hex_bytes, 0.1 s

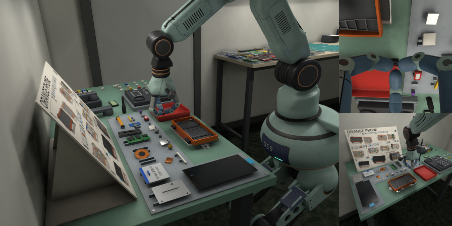R -39 348 842, -2 99 15, -99 -4 13, 8, tips 0 -12 132, 11 7 132, -10 6 132. Base. Camera 394, -2 38 92, 100 4 0

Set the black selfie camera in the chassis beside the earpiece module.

7F86FD7FE8387DA7F4F45800800800800800800800800800800800800
